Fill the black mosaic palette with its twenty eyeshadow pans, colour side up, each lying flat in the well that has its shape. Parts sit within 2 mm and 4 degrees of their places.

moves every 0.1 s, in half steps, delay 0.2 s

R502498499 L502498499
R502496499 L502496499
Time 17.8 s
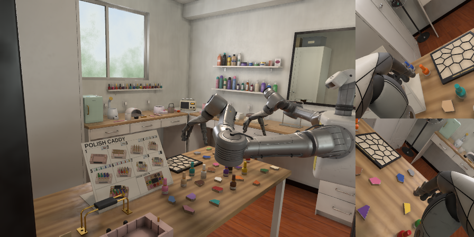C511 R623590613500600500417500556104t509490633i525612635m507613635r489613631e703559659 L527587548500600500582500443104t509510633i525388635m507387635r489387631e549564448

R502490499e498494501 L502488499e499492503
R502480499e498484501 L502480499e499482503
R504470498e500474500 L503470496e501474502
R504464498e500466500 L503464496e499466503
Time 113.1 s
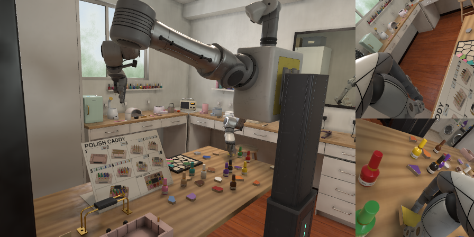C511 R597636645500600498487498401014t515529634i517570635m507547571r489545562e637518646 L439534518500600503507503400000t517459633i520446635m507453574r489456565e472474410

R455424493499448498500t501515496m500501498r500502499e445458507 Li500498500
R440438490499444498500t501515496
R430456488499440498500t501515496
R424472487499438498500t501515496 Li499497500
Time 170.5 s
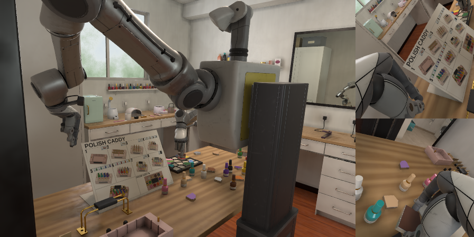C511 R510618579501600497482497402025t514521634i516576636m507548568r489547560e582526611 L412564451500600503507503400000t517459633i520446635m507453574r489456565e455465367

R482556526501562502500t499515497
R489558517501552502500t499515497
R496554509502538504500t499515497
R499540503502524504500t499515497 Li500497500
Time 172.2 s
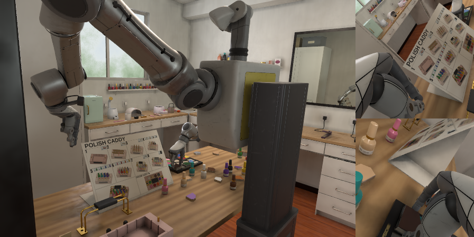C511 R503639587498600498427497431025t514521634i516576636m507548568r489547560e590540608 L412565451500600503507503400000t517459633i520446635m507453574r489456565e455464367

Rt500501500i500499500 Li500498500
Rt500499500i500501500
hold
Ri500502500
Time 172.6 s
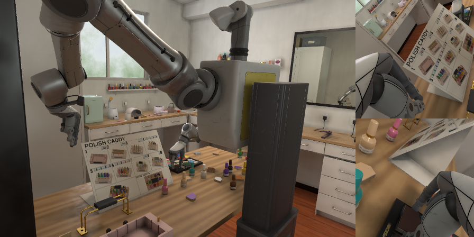C511 R503640587498600498427497431026t514520634i516575636m507548568r489547560e590541608 L412564451500600503507503400000t517459633i520446635m507453574r489456565e454464367

Rt500500499i500502500
Rt500496500i500506500
Ri500510500m500499505r500498505
Ri500510500m500499506r500497507
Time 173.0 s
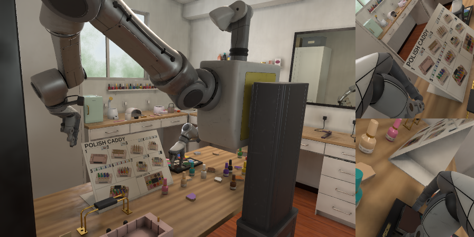C511 R503640587497600498427497431028t513518634i516577635m507548568r489547560e590541608 L412564451500600503507503400000t517459633i520446635m507453574r489456565e454465367

Rt500501500i500503500m500500506r500497507 Li500497500
Rt501502500i500499500m500500507r500499505 Li500497500
Rt501503500m500500506r500500504 Li500497500
Ri500498500 Li499497500
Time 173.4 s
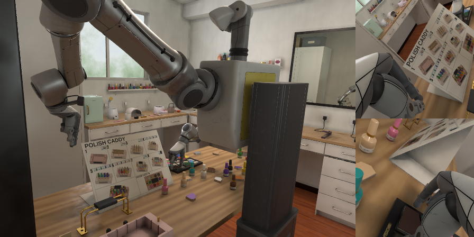C511 R503640587498600498427497431036t513515634i516586635m507547573r489544567e590541608 L412565451500600503507503400000t517459633i520446635m507453574r489456565e454464367

Ri500499500m499500502 Li499497500
Li500497500
R502488499m500500501 Li500497500
R502466499 Li500497500
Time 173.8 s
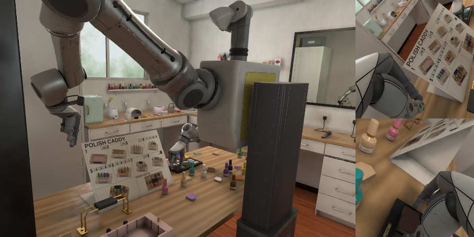C511 R503640587498600498427497431032t513518634i516584635m507547580r489544571e590541608 L412564451500600503507503400000t517459633i519446635m507453574r489456565e455464367

R503448501 Li500497500
R503442501 Li500497500
R504454498 Li500497500
R502476499 Li500497500
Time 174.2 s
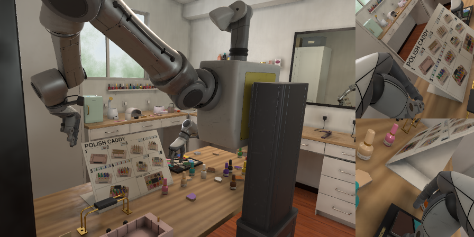C511 R503632587498600499427497432032t513518634i516584635m507547580r489544571e591536609 L412564451500600503507503400000t517459633i520446635m507453574r489456565e455464367

Li500498500
hold
hold
Re492490502 Li500497500
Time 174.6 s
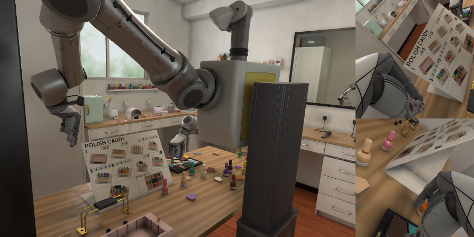C511 R503628587498600499427497431032t513518634i516584635m507547580r489544571e592532610 L412564451500600503507503400000t517459633i520446635m507453574r489456565e454464367

Re478472505 Li500497500
Re467458507 Li500497500
Re464456506 Li500497500
R502498499e465462503 Li500497500
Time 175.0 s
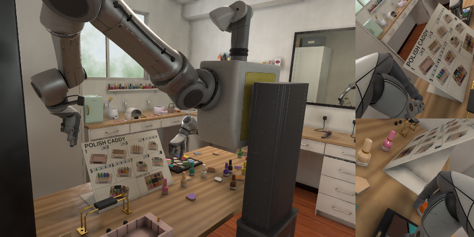C511 R503628587498600498427497431032t513518634i516584635m507547580r489544571e590529611 L412564451500600503507503400000t517459633i520446635m507453574r489456565e455465367

Re469464501 Li500497500
Re466466500 Li499497500
Re468470499 Li499497500
Re467468498 Li500497500
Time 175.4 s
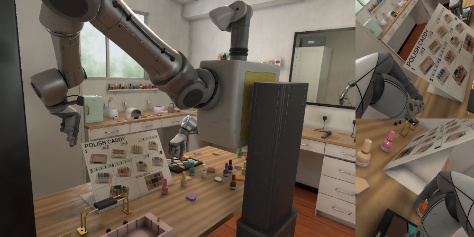C511 R503628587498600498427497431032t513518634i516584635m507547580r489544571e583520612 L412565451500600503507503400000t517459633i520446635m507453574r489456565e454464367

Re469470497 Li500498500
Re466470496
Re466470496
Re469474494 Li500497500
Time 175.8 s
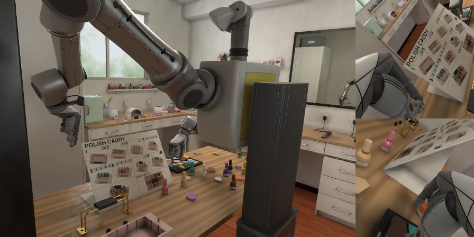C511 R503628587498600498427497431032t513518634i516584635m507547580r489544571e577513612 L412565451500600503507503400000t517459633i520446635m507453574r489456565e455465367

R503498501 Li500497500
Li500497500
Li500497500
Li500497500
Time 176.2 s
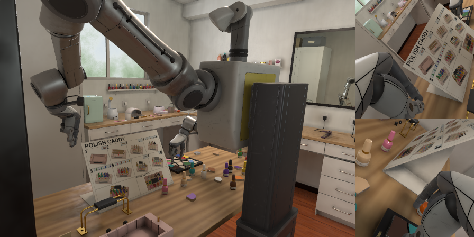C511 R503628587498600498427497431032t513518634i516584635m507547580r489544571e572508611 L412565451500600503507503400000t517459633i520446635m507453574r489456565e455465367

Li500497500
R504484498500502500500t501503500i500496500 Li500497500
R507462496500504500500t500503500i500497500 Li500497500
R527450492500510500500t500499500i499500500 Li500497500
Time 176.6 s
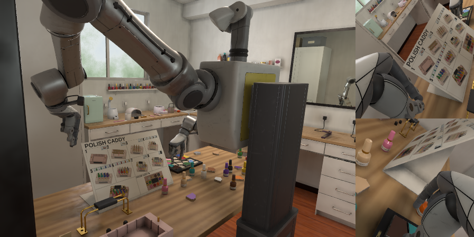C511 R503627587498600498427497432031t513518634i516584635m507547580r489544571e572508611 L412564451500600503507503400000t517459633i520446635m507453574r489456565e455465367

R557450483500516500500t500501500i500499500 Li500497500
R581460476500522500500t500503500i500496500 Li500497500
R594478472498528501500t500499500i500499500 Li500498500
R599490469498532501500t500499500i500499500
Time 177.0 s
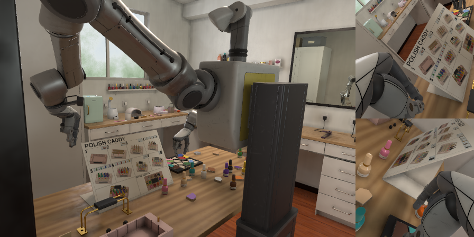C511 R511617584498600499421498439028t514520634i516581635m507547580r489544571e583501612 L411565451500600503507503400000t517459633i520446635m507453574r489456565e455465367

R602496469498534501500t500501500i500501500
R599498469500538500500t500502500
R596500471500540500500e639542449 Le496502500
R592500472500540500500
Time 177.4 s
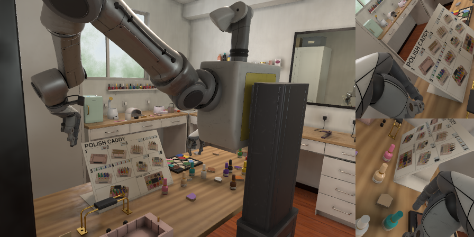C511 R532615577497600499408497460027t514521634i516580635m507547580r489544571e617509609 L412564451500600503507503400000t517459633i520446635m507453574r489456565e455465367

R591502471498538501500
R591502471498540501500 Li499497500
R591502471498542501500 Li499497500
R592502468498542501500 Li500497500
